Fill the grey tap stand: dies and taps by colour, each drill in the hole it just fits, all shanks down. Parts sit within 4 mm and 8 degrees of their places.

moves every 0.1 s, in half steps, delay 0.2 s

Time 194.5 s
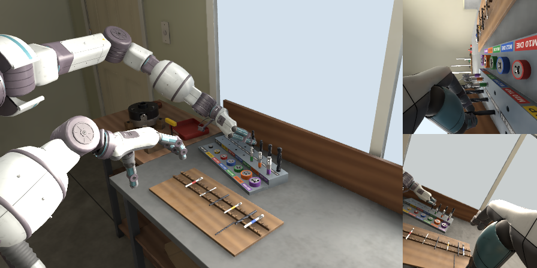C526 R463626469526592530583463542119t521486652i530630654m506630654e371611343 L543672590587549493497519598000t522455653i525431655m509444579e408582640

L498512499
L500512500
L500510500
L500510500
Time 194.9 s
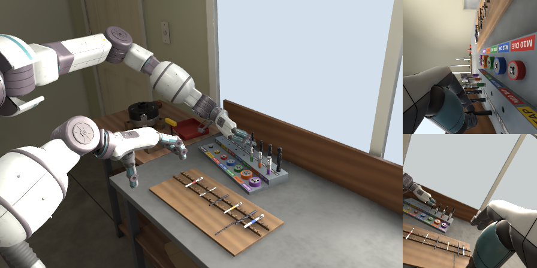C526 R463626469526592529583463542119t521486652i530630654m506630654e371611343 L543674590587549493497519598000t522455653i525431655m509444579e409582639

L500512500
L500512500
L500512500
L500508500
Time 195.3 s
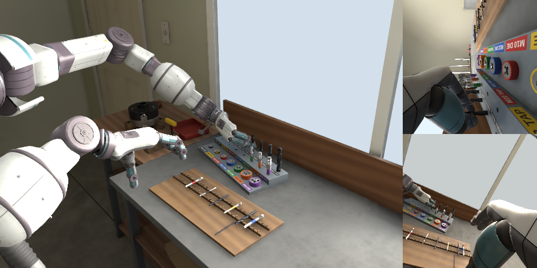C526 R463626469526592529583463542119t521486652i530630654m506630654e371611343 L543676590587549493497519598000t522455653i525432655m509444579e411583638

hold
hold
L498500499
hold
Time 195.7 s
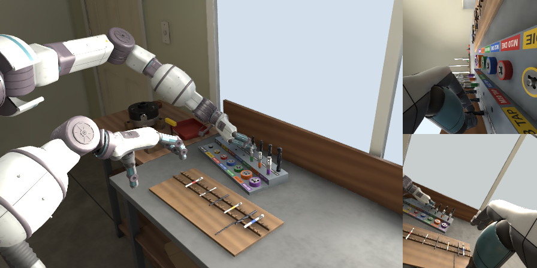C526 R463626469526592529583463542119t521486652i530630654m506630654e371611343 L543678590587549493497519598000t522455653i525431655m509444579e411583638

Lt501493498i501507498
L500500500t500499500i500501500
Lt500501500i500499500
hold
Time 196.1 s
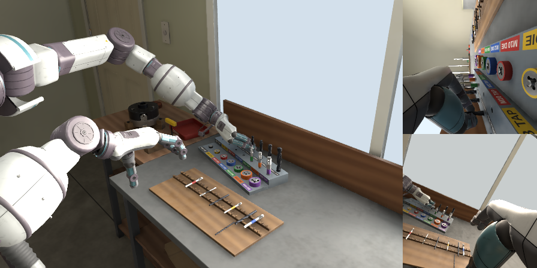C526 R463626469526592530583463542119t521486652i530630654m506630654e371611343 L543678590587549493497519598000t521456653i524431655m509444579e411583638

Lt500501500i500499500
Li500499500
Lt500505499i499495499m500500501
Lt500506499i499493499m500499504
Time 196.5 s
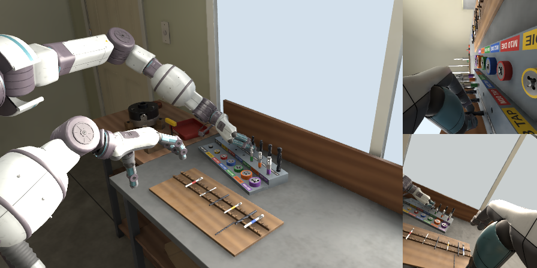C526 R463626469526592530583463542119t521486652i530630654m506630654e371611343 L543678590587550493497519598000t521457653i524429656m509444579e411583638

Lt500505500i499494500m500501508
Lt500501500m500504507
L488492501m500501507
L468480502t500498500i500501500m499500506
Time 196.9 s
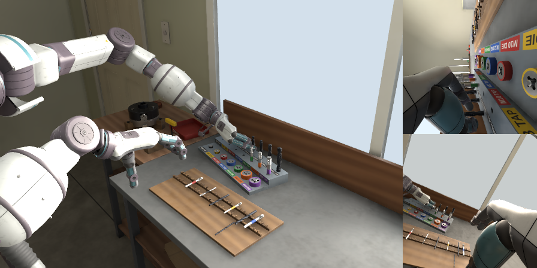C526 R463626469526592530583463542119t521486652i530630654m506630654e371611343 L543678590587549493497519598008t521463653i523422655m509446586e411583638

L453468492496502504500t500497501i500503500m499499505
L450464475485506513500t501498500i501505499
L461466449475512523500t501500500i500502500
L474476427466518537500t500498499i500502499
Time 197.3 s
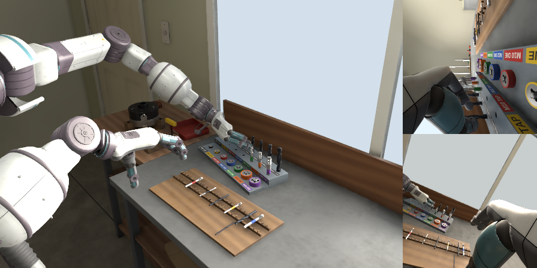C526 R463626469526592530583463542119t521486652i530630654m506630654e371611343 L536673589586551491497521598005t521461653i524424655m508446592e403581642

L490484403461520548500t500499500i500499500
L501492389461522556500
L507496378465520561500
L512496368472518564500e594514442
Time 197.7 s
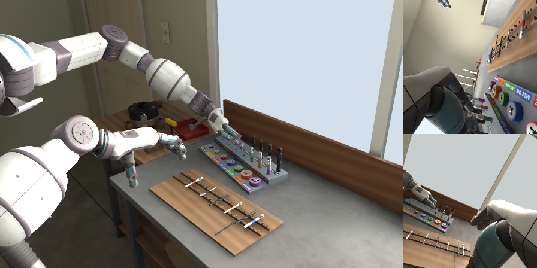C526 R463626469527592529583463542119t521486652i530630654m506630654e371611343 L530669572567567468499543590003t522459653i524426655m508446592e409581639

L513498361482514567500
L516494356491508567500
L514502355500502567500
L513500357506494563500e590480417
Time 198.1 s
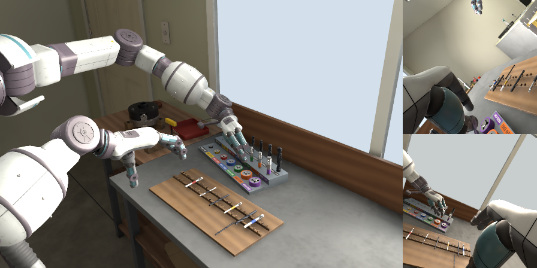C526 R463626469527592529583463542119t521486652i530630654m506630654e371611343 L531669545528582449487555582003t522459653i524426655m508446592e428584626

L511498356511484563500e588464412
L510500358518476563500
L509506364523468558500e575448403
L509510373525462553500e566452403
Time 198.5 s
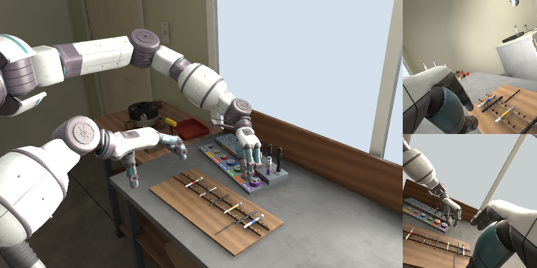C526 R463627469526592529583463542119t521486652i530630654m506630654e372612343 L532670516491588454459539583003t522459653i524426655m508446592e446578608

L506518394525462544500e551464416
L502528419521464535500e542472425
L503536448515472523500e530480439
L502542474509482513500
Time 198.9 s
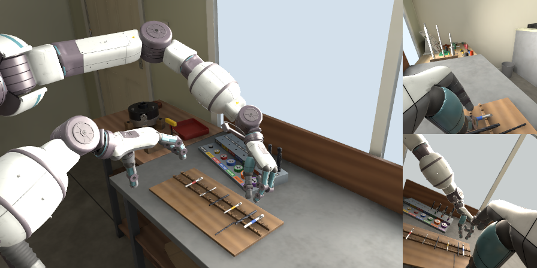C526 R463627469526592529583463542119t521486652i530630654m506630654e371611343 L533673492469588464432506573003t522459653i524426655m508446592e458570589

L502534492504490504500
L499520502
hold
hold
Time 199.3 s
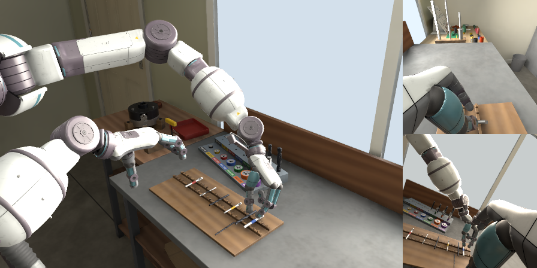C526 R463627469526592530583463542119t521486652i530630654m506630654e371611343 L533680486465587465424495565003t522459653i524426655m508446592e461570584

hold
L497512501
L495524502
L495532502
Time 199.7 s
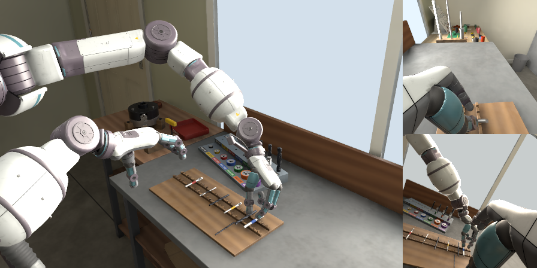C526 R463626469527592530583463542119t521486652i530630654m506630654e371611343 L533680487465587465424495565003t522459653i524426655m508446592e461570584

L498530499501500498500
L500526500
L500520500
L500510500
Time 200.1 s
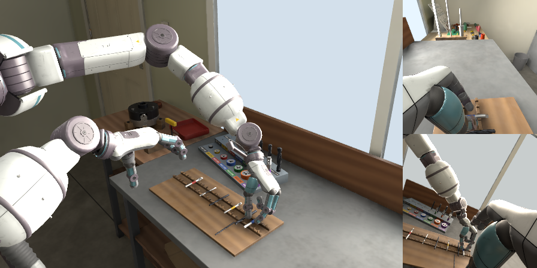C526 R463626469526592529583463542119t521486652i530630654m506630654e371611343 L532686487466587466424495565003t522459653i524426655m508446592e461574583

hold
hold
Lt500498500i500502500
Lt499496500i500504500
hold
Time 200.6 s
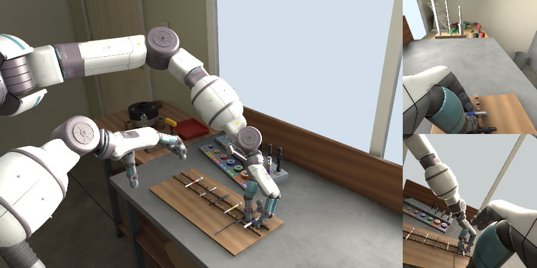C526 R463626469526592530583463542119t521486652i530630654m506630654e371611343 L532688487466587466424496565002t522458653i524426655m508446592e461575583

Lt500496500i501504500
Lt501500500i500501500
Lt501495498i501505498m500500499
Lt501490497i501510497m501500496
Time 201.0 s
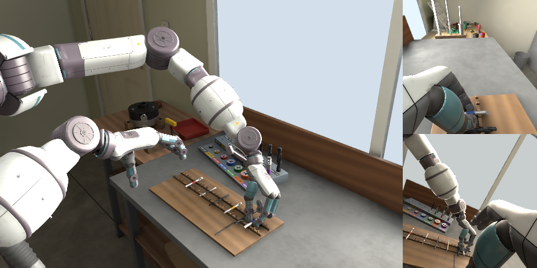C526 R463626469526592530583463542119t521486652i530630654m506630654e371611343 L532688487466587466424496564000t521455653i524429655m508446592e461575583

Lt501487495i502513495
Lt501488496m500500496
Lt501487496m500500496
Lm500500496
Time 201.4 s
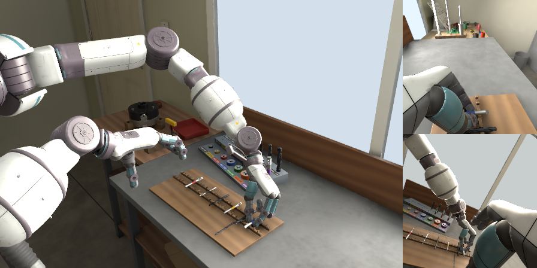C526 R463626469526592530583463542119t521486652i530630654m506630654e371611343 L532688487466587466424496564000t521454652i525431654m509446589e461575583

Lm500500496
Lm500500496
L500490500
L500474500m500500496
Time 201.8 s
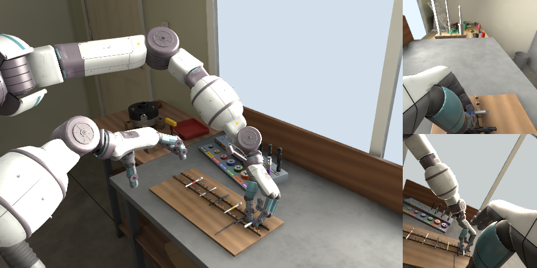C526 R463626469526592530583463542119t521486652i530630654m506630654e371611343 L532688487466587466424496564000t521454652i524430654m509446584e461575583

L501448503496508494500
L500426509491518487500
L497410528484528474500m500499498
L495404551478536462500
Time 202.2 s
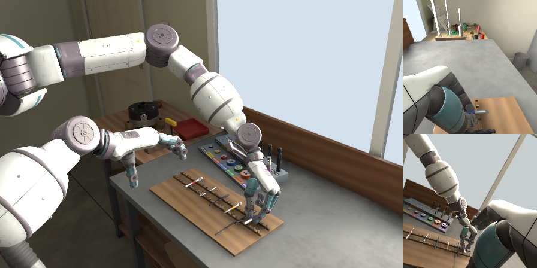C526 R463626469526592530583463542119t521486652i530630654m506630654e371611343 L532681487467588465426499567000t521454652i524430654m509446580e459572587

L498414581476538454500
L498434608477536448500
L496458630478530445500
L495474640481522444500
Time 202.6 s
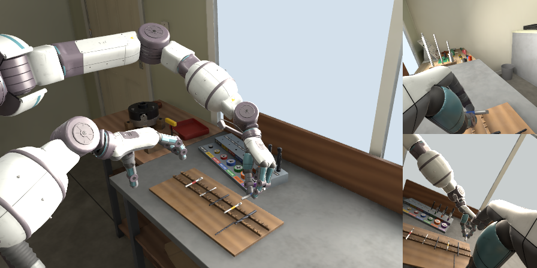C526 R463626469527592530583463542119t521486652i530630654m506630654e371611343 L532663499483590460448527581000t521454652i524430654m509444579e447578607

L494486647486514442500
L494496647492508440500
L492502646499502439500
L493506644508494439500
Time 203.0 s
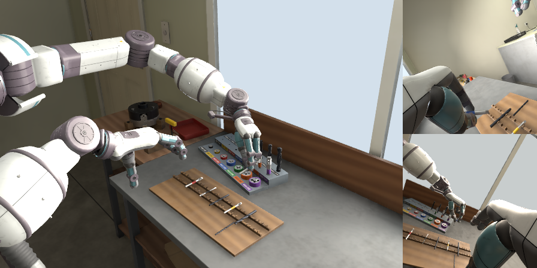C526 R463626469526592530583463542119t521486652i530630654m506630654e371611343 L532658527514586451476551583000t521454652i524430654m509444579e428584626

L493508640517488439500
L492512632523484440500
L493518622528484443500
Re502500501 L495528609533484447500e437488531
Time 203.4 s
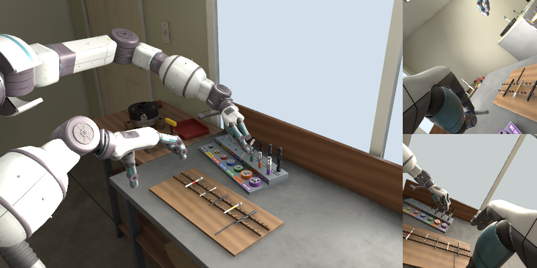C526 R463626469526592530583463542119t521486652i530630654m506630654e371611343 L533658556552575458494551586000t521454652i524430654m509444579e411581638

L497536592535484452500
L498542577534484459500
L495548560529486468500
L498542535521490479500
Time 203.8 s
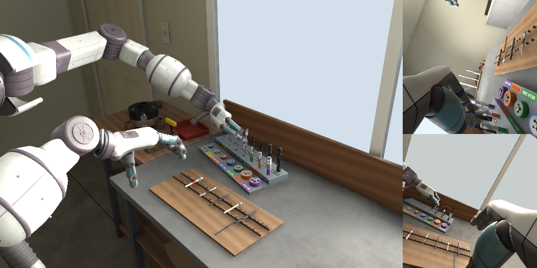C526 R463627469526592530583463542119t521486652i530630654m506630654e371611343 L533663578579558481499533595000t521454652i524430654m509444579e401579643

L500536518515494487500
L500524504508496493500
L499514502504498496500
hold
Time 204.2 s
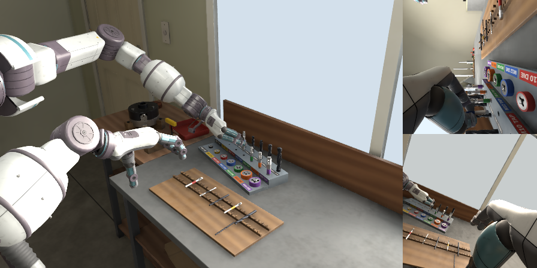C526 R463626469526592529583463542119t521486652i530630654m506630654e371611343 L533671585587548493497520598000t521454652i524430654m509445579e401580643

hold
hold
hold
hold
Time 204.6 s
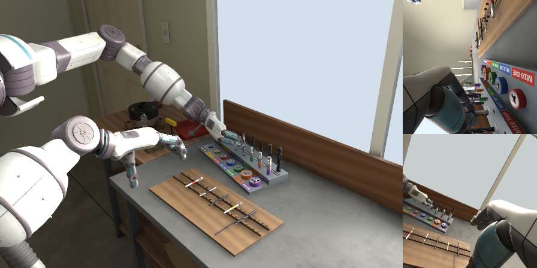C526 R463626469526592530583463542119t521486652i530630654m506630654e371611343 L533672585588547494496519598000t521454652i524430654m509445579e401580643

L500502500
L500506500
L500508500
L499508502
L499508502
L500508500
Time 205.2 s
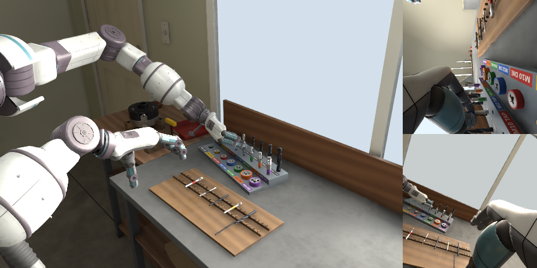C526 R463626469526592530583463542119t521486652i530630654m506630654e371611343 L533673585588547494496519598000t521454652i524430654m509444579e402580643

L500508500
L500508500
L500508500
L499510497
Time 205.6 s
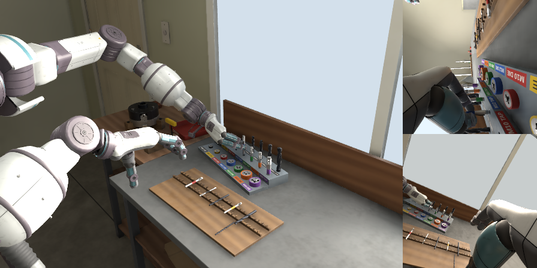C526 R463626469526592530583463542119t521486652i530630654m506630654e371611343 L533675586588547494496519598000t521454652i524430654m509445579e403581642

L498512499
L500512500
L500512500t503488496
L500512500
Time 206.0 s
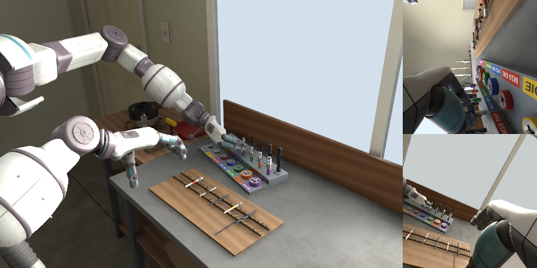C526 R463626469526592529583463542119t521486652i530630654m506630654e371611343 L533677585588547494496519598000t521454652i524430654m509445579e404581642

L500512500
L500512500
L500512500
L500512500
